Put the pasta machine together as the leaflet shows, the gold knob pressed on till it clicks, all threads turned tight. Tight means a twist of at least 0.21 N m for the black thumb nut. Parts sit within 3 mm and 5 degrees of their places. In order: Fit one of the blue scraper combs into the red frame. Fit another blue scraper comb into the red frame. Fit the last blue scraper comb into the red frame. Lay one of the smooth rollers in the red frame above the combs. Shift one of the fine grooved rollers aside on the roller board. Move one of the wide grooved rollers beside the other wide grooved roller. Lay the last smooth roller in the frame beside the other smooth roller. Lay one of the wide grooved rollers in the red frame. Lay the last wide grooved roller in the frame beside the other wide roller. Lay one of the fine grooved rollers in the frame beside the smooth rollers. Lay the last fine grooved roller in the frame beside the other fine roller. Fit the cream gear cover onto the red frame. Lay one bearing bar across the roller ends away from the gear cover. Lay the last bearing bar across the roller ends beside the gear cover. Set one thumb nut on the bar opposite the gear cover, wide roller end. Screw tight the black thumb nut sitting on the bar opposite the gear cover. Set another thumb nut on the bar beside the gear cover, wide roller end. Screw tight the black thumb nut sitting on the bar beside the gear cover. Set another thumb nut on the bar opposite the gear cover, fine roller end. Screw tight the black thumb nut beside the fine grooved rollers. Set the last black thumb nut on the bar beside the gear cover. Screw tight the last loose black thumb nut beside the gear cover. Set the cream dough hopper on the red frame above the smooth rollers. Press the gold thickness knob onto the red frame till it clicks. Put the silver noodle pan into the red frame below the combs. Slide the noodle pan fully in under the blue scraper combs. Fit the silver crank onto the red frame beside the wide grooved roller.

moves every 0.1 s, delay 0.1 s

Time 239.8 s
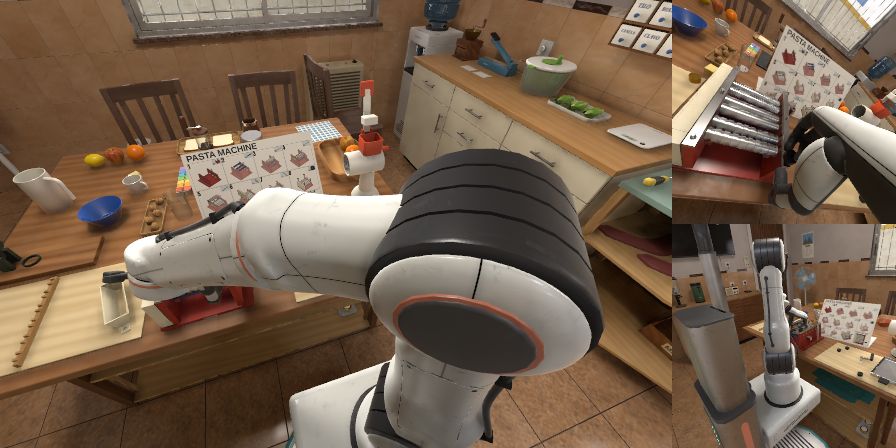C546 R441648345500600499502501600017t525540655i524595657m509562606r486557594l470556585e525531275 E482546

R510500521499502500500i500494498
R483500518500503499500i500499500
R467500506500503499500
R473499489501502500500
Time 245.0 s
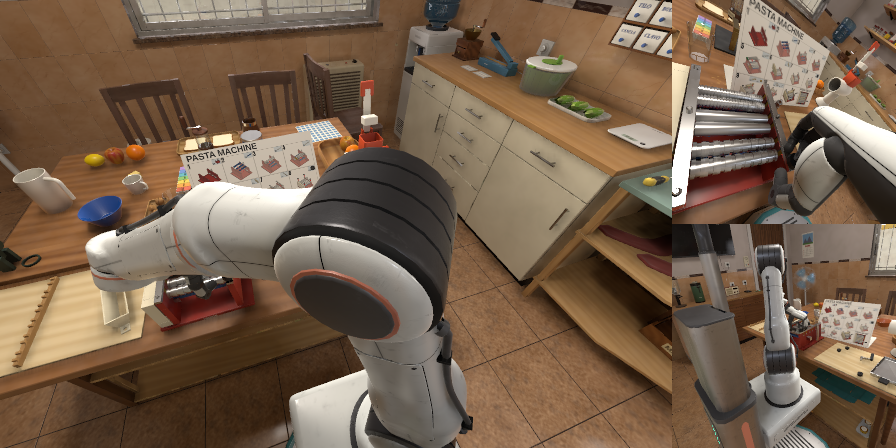C546 R434648345501600499536500593019t525540655i524598658m509562606r486557594l470556585e512534280 E482546

R532500501
R516500518i500495499
R490500523t500499501i500499500
R471500516
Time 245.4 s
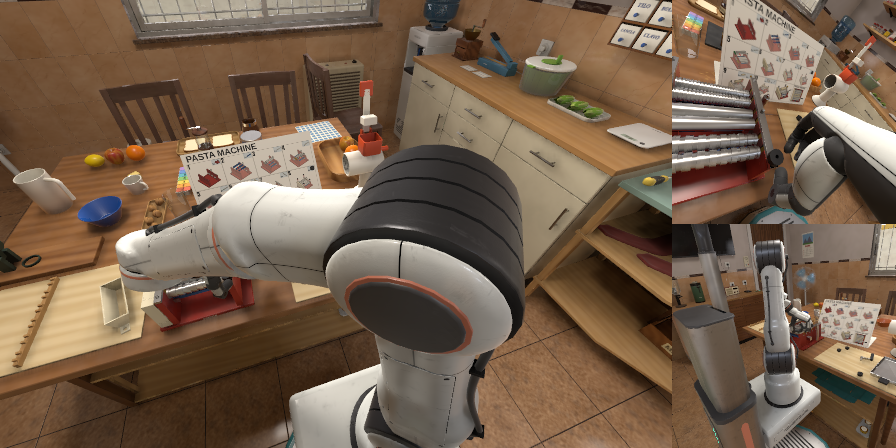C546 R438649350500600498536502593022t521535655i524593656m509562606r486557594l470556585e514533280 E482546

R471499499t503503500
R486499483t503506499
R512499477t500502499
R531499483
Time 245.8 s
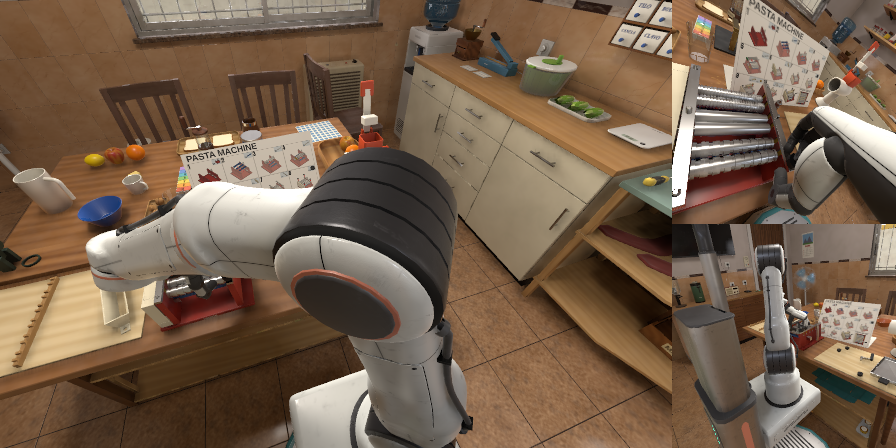C546 R434648345501600499536500593018t525540655i524597658m509562606r486557594l470556585e512534280 E482546

R532501500
R516500517t500499500i500495498
R490500523i500499499
R471500516
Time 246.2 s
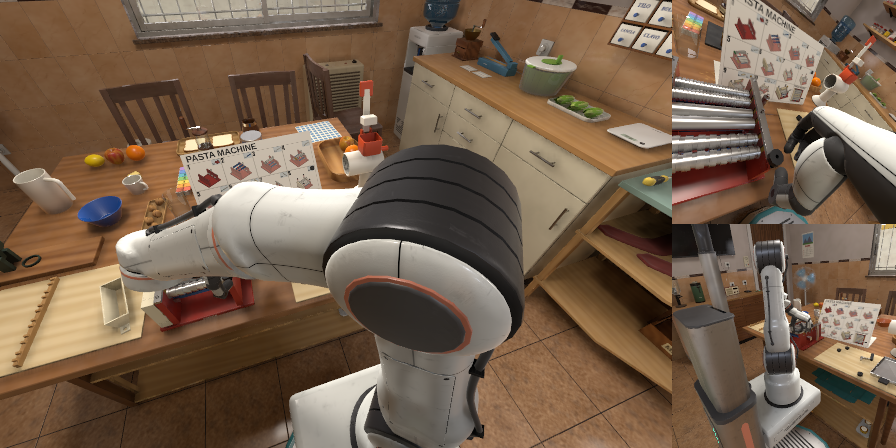C546 R440649350500600498536502593019t522537655i524593656m509562606r486557594l470556585e514533280 E482546

R471499499i500500501
R486499483t503506499
R511499476t501502500
R531500483
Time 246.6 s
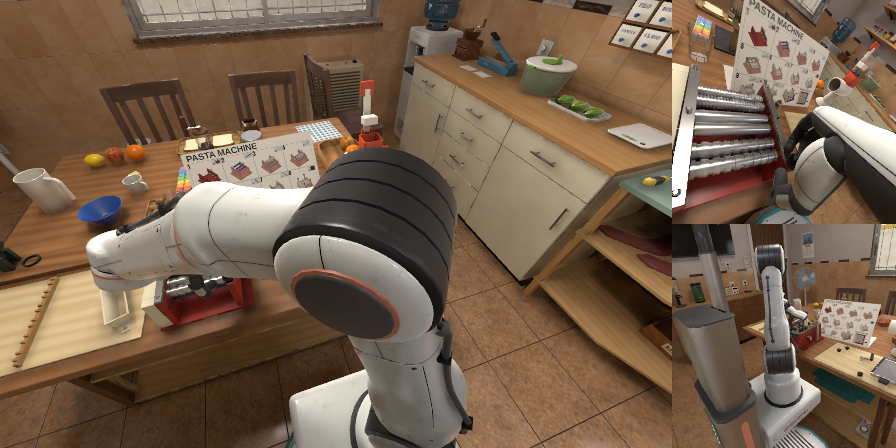C546 R436648345501600499536500593019t525540655i524599658m509562606r486557594l470556585e511534280 E482546

R533501500
R517501517i500495498
R490500523t500499500i500499499
R471500517
